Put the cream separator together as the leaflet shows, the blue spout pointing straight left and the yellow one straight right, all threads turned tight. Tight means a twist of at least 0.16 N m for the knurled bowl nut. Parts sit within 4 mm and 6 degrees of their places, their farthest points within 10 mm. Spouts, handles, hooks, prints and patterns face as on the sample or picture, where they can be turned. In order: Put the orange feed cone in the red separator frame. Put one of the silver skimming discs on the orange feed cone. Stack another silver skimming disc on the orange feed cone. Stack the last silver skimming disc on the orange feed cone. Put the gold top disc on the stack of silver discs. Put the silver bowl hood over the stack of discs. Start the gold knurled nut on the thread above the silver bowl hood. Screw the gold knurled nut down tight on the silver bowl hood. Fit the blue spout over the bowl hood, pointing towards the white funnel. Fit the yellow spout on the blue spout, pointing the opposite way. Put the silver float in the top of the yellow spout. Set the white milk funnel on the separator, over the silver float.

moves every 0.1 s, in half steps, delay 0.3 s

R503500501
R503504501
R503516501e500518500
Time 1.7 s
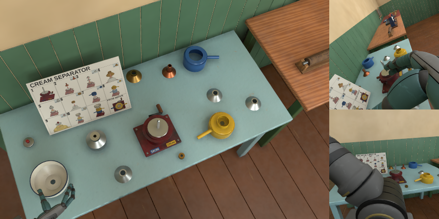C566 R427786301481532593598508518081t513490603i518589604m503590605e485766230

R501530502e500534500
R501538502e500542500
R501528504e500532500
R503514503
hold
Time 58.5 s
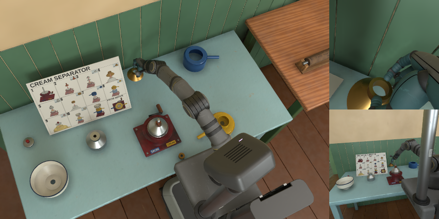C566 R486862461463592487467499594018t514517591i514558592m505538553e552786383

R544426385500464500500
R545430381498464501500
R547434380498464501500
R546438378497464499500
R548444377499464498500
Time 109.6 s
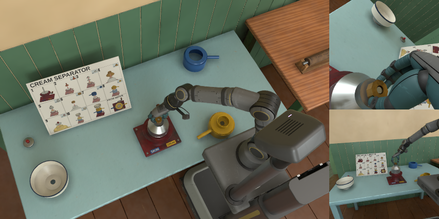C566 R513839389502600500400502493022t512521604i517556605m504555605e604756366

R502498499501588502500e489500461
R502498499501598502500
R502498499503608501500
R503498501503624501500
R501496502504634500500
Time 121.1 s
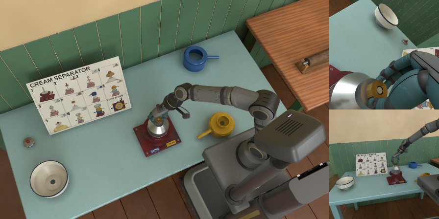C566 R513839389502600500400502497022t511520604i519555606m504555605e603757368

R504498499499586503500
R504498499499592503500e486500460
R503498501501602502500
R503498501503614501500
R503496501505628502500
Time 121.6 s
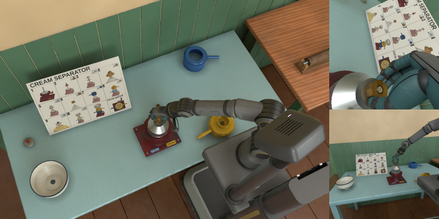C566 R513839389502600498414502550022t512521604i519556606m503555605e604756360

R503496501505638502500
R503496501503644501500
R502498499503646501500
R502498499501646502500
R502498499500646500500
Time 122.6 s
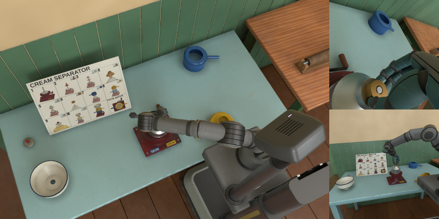C566 R513839389499600500580501560023t513520604i519556606m503555605e570776350

Rt500498499i500501499m500502499
Rt500498500i500502500m500502500
Rt500495500i499507499m500507499
Rt501497500m500506500
Rt501499500i499504499m500504500
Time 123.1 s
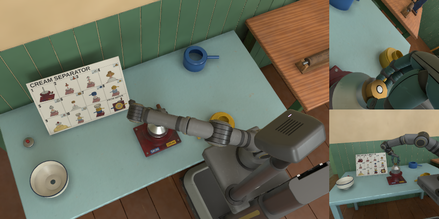C566 R513839389500600500592500539028t512517604i519559606m503558605e565783353

Ri499500500
R501498504500488500500i500499500
R501496504500472500500
R501496502500454500500
R501496502500442500500
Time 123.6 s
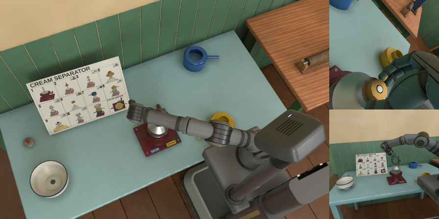C566 R513840389499600500591500540036t513515604i518564605m503563605e565783353

R501498502500420500500
R503498501500396500500
R503498501500376500500
R503498501500366500500
R502500499500362500500
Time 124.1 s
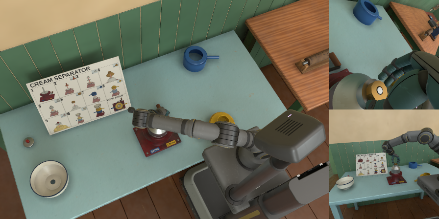C566 R513839389499600500565500576036t513515604i518563605m503563605e573774349

R500500500500362500500
R502500499500362500500
R502500499500364500500
R501500497500374500500
R502500499498388501500
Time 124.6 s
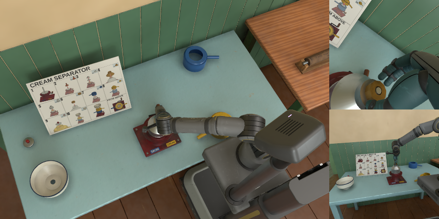C566 R513839389500600499475501597036t513515604i518563605m503563605e593760352

R501498502499398503500
R501498504499408503500
R500496504501414502500e516498535
R500496504501418502500
R500496504501412502500
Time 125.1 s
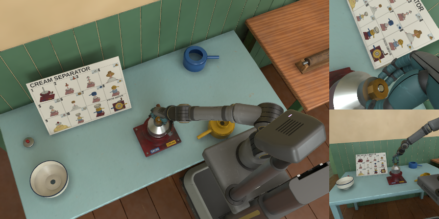C566 R514840389501600499410502545036t513515604i518563605m503563605e604756359

R499496503499398503500e487510555
R496496501499386503500
R497496503497376503500
R498496501497368503500
R501498502497364503500
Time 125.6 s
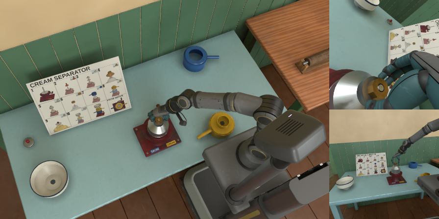C566 R514840389502600500401502488036t513515604i518563605m503563605e603757368

R501498504499368503500t500504500i500497500m500496500
R502500506498388501500t500505500i500495500m500495500
R503500503500414500500m500495500
R503500503500450500500t500504500i500496500m500495500
R503500501500476500500t500504500i500496500m500495500
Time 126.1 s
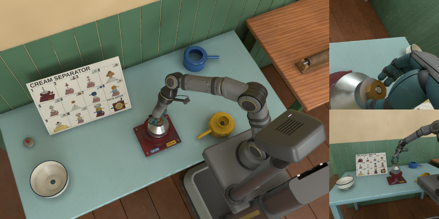C566 R513839389500600501448501414030t513518604i518561605m503560605e591766383

Ri500501500m500495500
Rt500504499i500497499m500499499
Rt500511497i499492498m501497498
Rt501515496i499489498m501495498
R503498501t501512497i500491498m501495498
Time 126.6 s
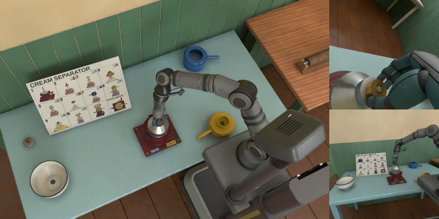C566 R513839389500600501469501405023t513522604i518558605m503556605e588770386

Rt501513497i500490498
Rm500495498
R503498501500506500500t501516495i499488497m500494498
R503498501500526500500t501518494i499487496m500493498
R503498501500554500500
R503498501500588500500
R503498501500614500500t503518495
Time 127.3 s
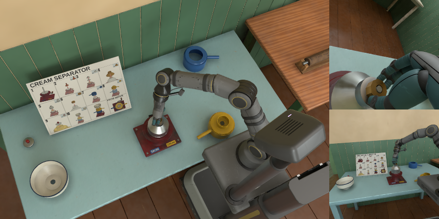C566 R513839389501600500465501406022t512522604i518557605m503556605e588769386

R503498501500632500500
R503498501500636500500
R503498503501628502500
R503500503501620502500
R503498501501606502500
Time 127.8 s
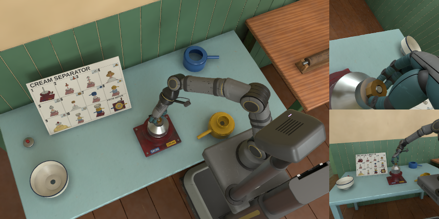C566 R513839389501600500415501448022t512521604i517557605m503555605e599759374

R503498501501590502500
R500498500501572502500
R500498500501558502500
R500498500500550500500
R501498502500546500500
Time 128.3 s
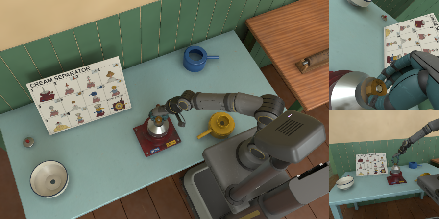C566 R513839389501600499404501527022t513522604i518558605m503555605e605756363

R501500502500546500500
R501500502500546500500
R501500504500546500500
R501500504501546502500t507518495m500492497
R501500504501546502500e481504486
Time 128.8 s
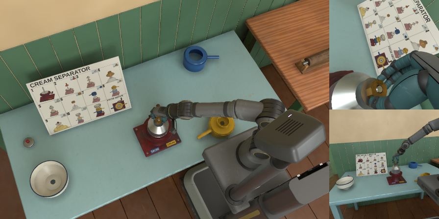C566 R513839389501600499418501557022t510522604i518557605m503556606e604756361

R501500504501546502500
R501500504500546500500t509519494i499489497
R503500503500546500500
R503500503500546500500t512519494
R503500503500546500500
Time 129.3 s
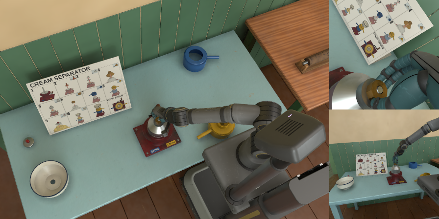C566 R513839389500600499436500577022t507522604i518556605m503556605e600757359

R501500504500538500500t514519494
hold
Rt516519494
R501500502500506500500
hold
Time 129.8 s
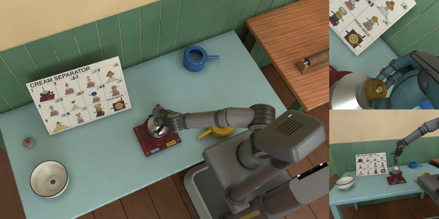C566 R513839389500600499462500592021t506522604i520556605m503555605e596758357

hold
hold
R503500503500514500500
R503500503500524500500
R503500503499534498500
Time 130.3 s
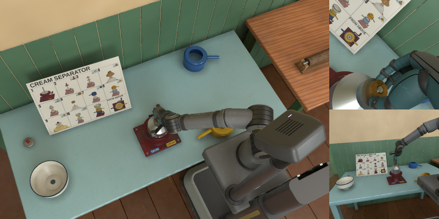C566 R513839389500600500464500593022t512522604i520556605m503556605e596758357

R503500503499536498500
R503500503500538500500
R504500505500538500500
R504500505500538500500
R501500502500536500500
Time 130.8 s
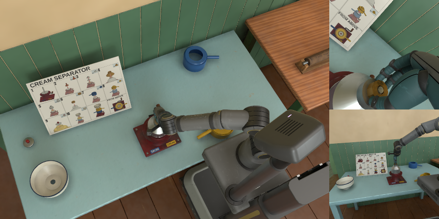C566 R513839389500600500484500599022t511522604i519556605m503556605e592760356

R501500502500528500500
hold
hold
Rt512520494i497488496m500494498
hold
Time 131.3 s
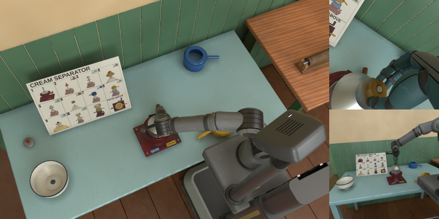C566 R513840389500600500503500600022t510521604i519556605m503555605e588762356

hold
R501500502500512500500
R501500502500524500500
R501500502500534500500
R501500502500536500500
R501500502498538501500
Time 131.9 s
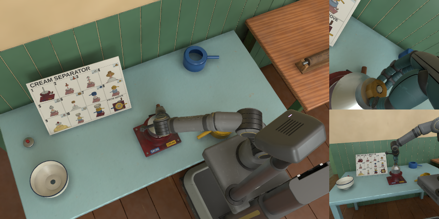C566 R513839389500600500507500600022t509521604i518557605m502555605e587763355

R501500502500538500500
R501500502500538500500
R497500503500536500500
R497500503500526500500
hold
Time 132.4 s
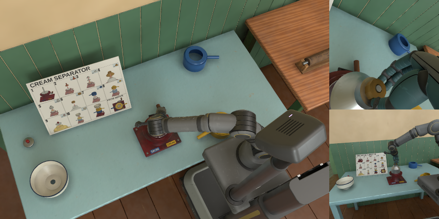C566 R514840389500600500532500595020t508522604i517557605m503553605e581766355

hold
hold
hold
Rt508510498i500494498m500498499
Rt500501500i500499500m500499500
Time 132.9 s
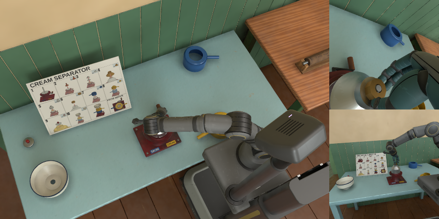C566 R514840389500600500542500591021t507522604i517557605m503554605e579768355

R497500503t500499500i500501500m500501500
Rt502498500i500502500m500502500
Rt503498500i500502500m500502500
Rt502498500i500503500m500503500
Rt503495500i500505500m500508500
Rt504496500i500504500m501507500
Rt504497500i501501500
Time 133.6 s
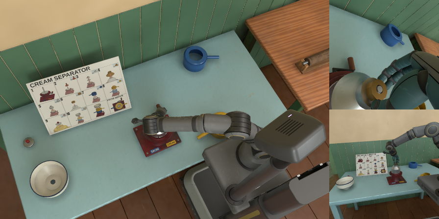C566 R513840389500600500542500591026t507519604i517559605m502556605e579768355

Rm501501500
Rt502500500
Rt501500501
Rt501500501
hold
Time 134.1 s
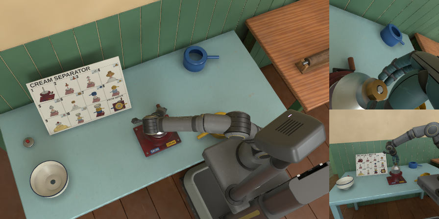C566 R513840389500600500542500591035t512515605i518563605m503563605e579768355

hold
R501478502
R501458504t500499500i500502500m500502500
R508450514
R514458529502500499500m500501500
R528474560507500497500
R540486589511500496500
R552498613515500494500
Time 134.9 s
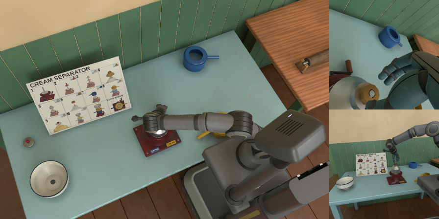C566 R514833391500600501542500591038t512515605i518565605m503565605e581766356

R559506625514500492500
R561512631516498491500
R562516632516498491500
R561520631517498493500
R563524630517498493500
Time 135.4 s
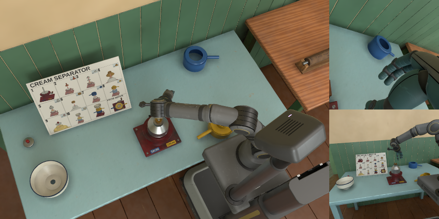C566 R524833412504599509542490590038t512514605i518565605m503565605e584764360

R563528630517498493500
R563530630517498493500
R560534629517500493500
R560536629517500493500
R560542627517498493500
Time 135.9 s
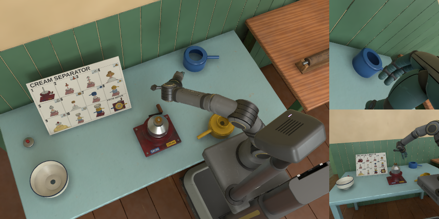C566 R537838441510597522539476589038t512514605i518565605m503565605e583765366

R559546625517498493500
R558554623515498494500
R557560621515498494500
R553570615515498494500
R547578602513498495500
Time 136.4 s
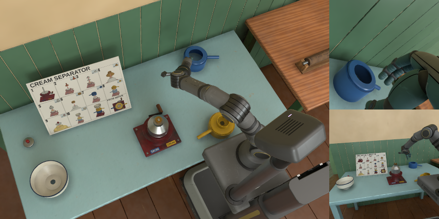C566 R548846465514594531538466586038t512514605i518565605m503565605e577772374

R536578578512498497500
R525570552
R514548529
hold
hold
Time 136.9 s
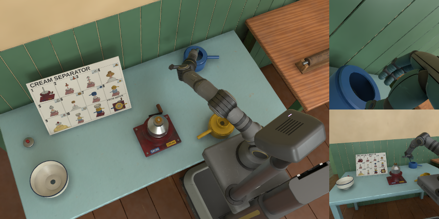C566 R557862485517591539535457583038t512514605i518565605m503565605e570786384

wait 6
R500498500
hold
hold
R502516499501500497500
R502530499
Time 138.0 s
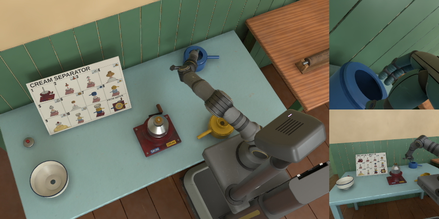C566 R557864486516590540535457583038t512514605i518565605m503565605e569788385

R502542499
R502544499t500504500i500498500m500498500
R502538499t500506500i500495500m500495500
R503532501
Rt500505500i500496500m500495500
Rt500499500i500496500m500495500
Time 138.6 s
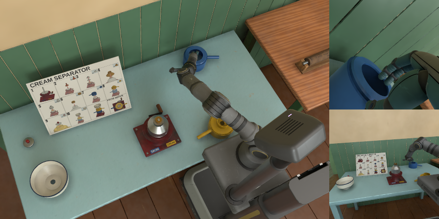C566 R557870485518590540535456583035t512516605i518564605m503564605e567793386

Ri500496500m500498500
Ri500496500m500501500
Ri500495500
Rt501506499i500498499m500498499
Rt501512498i499496499m500495499
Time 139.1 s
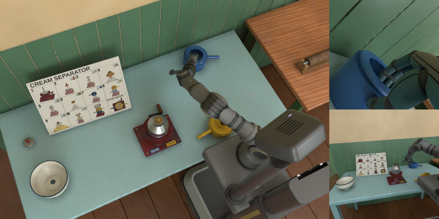C566 R557874486517590540535456583027t512518605i518557605m503559605e566795386

R500500500t502516497i499493498m500494499
Rt501514497
Ri500490497m500494498
R502494499
R502482499
R502466499
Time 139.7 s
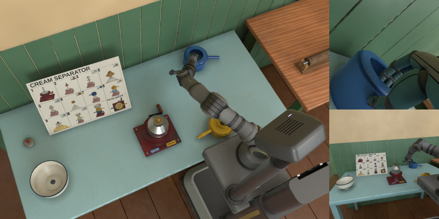C566 R557874485517590540535456583023t512522604i517556605m503558605e566795386

R500446500
R500424500502498499500
R497402499502494499500
R492386497502490499500
R490378496500486500500
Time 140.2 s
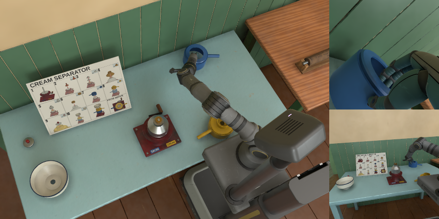C566 R557867485517590540535456583023t512521605i518556605m503557605e568790385

R484374493500482500500
R481374490500476500500
R476376488500468500500
R472380483500462500500
R467388481500456500500
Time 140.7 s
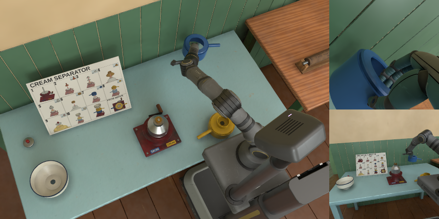C566 R554843484513590542526456586023t512521605i518556605m503557605e576775380

R466398479500454500500
R466412479502452499500
R466424479500452500500
R467436477500450500500
R466444475501450502500
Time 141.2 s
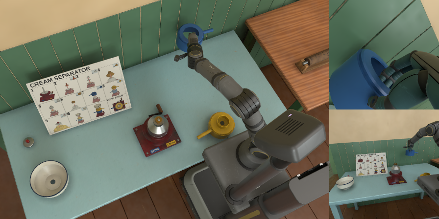C566 R547821481500590543500457590023t512521605i518556605m503557605e589764374

R468452474501450502500
R468458474501452502500
R471464475500452500500
R472468474500452500500
R474470474502452499500
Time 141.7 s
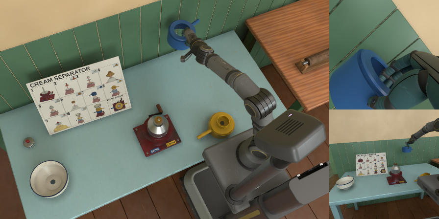C566 R540810475485590541469457585023t512521605i518556605m503557605e600759372

R474474472503452501500t500514496i500492498
R474478472503452501500
R473480470501450502500
R474480467501450502500
R474480467499450503500e563522554
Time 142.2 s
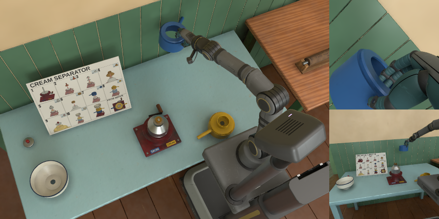C566 R533805469473590533441457568023t512521604i518556605m503557605e611758377

R476482467499450503500e555528556
R478486466499448503500
R480490465501448502500
R481494463501450502500
R481496463501450502500
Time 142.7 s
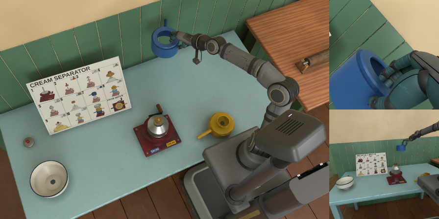C566 R528802462464590523423457547023t512521604i518556605m503557605e623762388

R480498461499450503500
R482500462499450503500
R482502460498450501500
R484504459500450500500
R483506457500450500500
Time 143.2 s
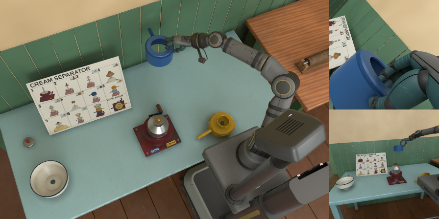C566 R524802454457590509412456517023t512521604i518556605m503557605e628770399

R485508457500452500500
R484510455500452500500
R486510454500452500500
R488510453499450503500t502514497i499492498m500494498
R488510453499450503500
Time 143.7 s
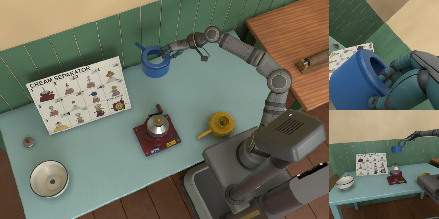C566 R520803445457590494411457486023t511521604i518556605m503557605e625778407

R489512451498450501500
R488514449500452500500
R490516448500452500500
R492516447500452500500
R491518445498450501500
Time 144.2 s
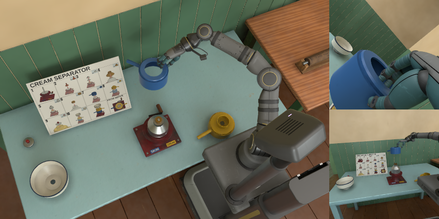C566 R517806434462590479421457457023t512521605i518556605m503557605e618785413

R493520445498450501500
R493520445498450501500
R495520444500452500500
R496522441500452500500
R497524439500450500500
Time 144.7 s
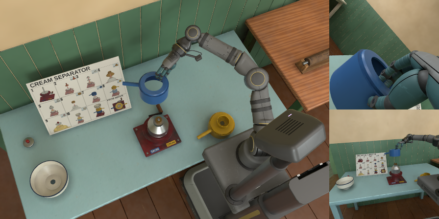C566 R516810423471590467441456432023t512521605i517556605m503557605e607791415

R497526439500450500500
R497526439500452500500
R498526442498456501500
R501524448498460501500
R501520459498468501500
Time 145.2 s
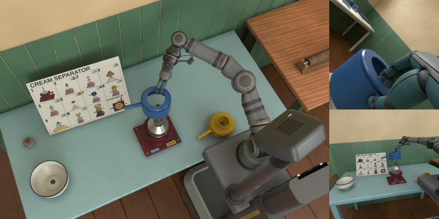C566 R515816409485590459470457415023t512521605i517556605m503557605e595796413

R503514469500476500500
R501508482
hold
R502500499498498501500
hold
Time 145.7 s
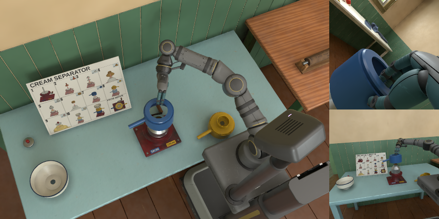C566 R515820402493590457486457411022t512521605i517555605m503557605e588799411

hold
R504502499503498507500t500513496
R504508499505496513500
R504526499505496513500
R504542499504498509500
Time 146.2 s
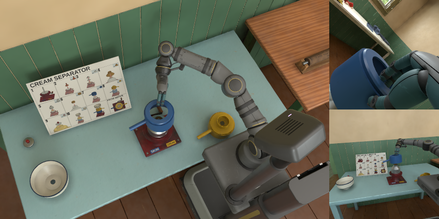C566 R515820402492590457488457411022t512521604i517555605m503557605e588799411

R502554499
R503560501500500504500
R503560501
R503562501
R502562499500500500500
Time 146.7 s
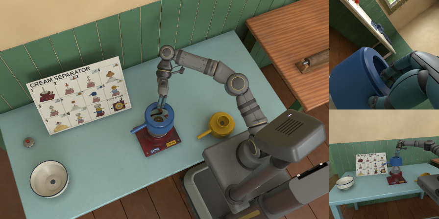C566 R515828401488591459491458410022t512521604i517555605m503557605e592800413

R502562499
R503562501
R503558501
R503548501
R503536501
